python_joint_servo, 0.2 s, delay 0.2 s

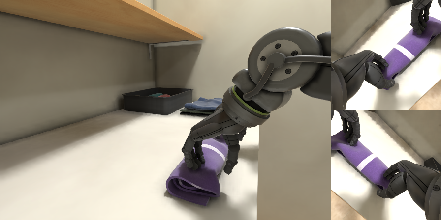R joints 13 8 -48 97 -6 -70 45, 446 28 52, -3 9 -100, 99 14 -2, 39, tips 13 13 105, 17 65 106, 3 65 105, -11 65 102, -23 67 92. L joints -4 19 -13 108 17 -63 10, 449 181 50, -3 -8 -100, -98 17 2, 39, tips 12 -13 104, 18 -64 105, 4 -65 105, -11 -65 102, -23 -67 92. Torso joints 841. Base. Camera 386 482 220, 46 -86 -22, -88 -47 -1
right.servo_j([0.232, 0.137, -0.838, 1.692, -0.096, -1.216, 0.791])
right.gripper.move(0.039)
right.move_thumb(0.013, 0.013, 0.105)
right.move_index(0.017, 0.065, 0.106)
right.move_middle(0.003, 0.065, 0.105)
right.move_ring(-0.011, 0.065, 0.102)
right.move_little(-0.023, 0.067, 0.092)
left.servo_j([-0.065, 0.337, -0.229, 1.887, 0.299, -1.101, 0.172])
left.gripper.move(0.039)
left.move_thumb(0.012, -0.013, 0.104)
left.move_index(0.018, -0.064, 0.105)
left.move_middle(0.004, -0.065, 0.105)
left.move_ring(-0.011, -0.065, 0.102)
left.move_little(-0.023, -0.067, 0.092)
torso.move(0.841)
base.move(0.000, 0.000, 0.000)

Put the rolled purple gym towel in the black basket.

right.servo_j([0.268, 0.128, -0.820, 1.705, -0.058, -1.268, 0.762])
right.move_middle(0.003, 0.065, 0.106)
left.servo_j([-0.018, 0.340, -0.228, 1.898, 0.316, -1.165, 0.175])
left.move_index(0.017, -0.065, 0.106)
left.move_middle(0.003, -0.065, 0.105)
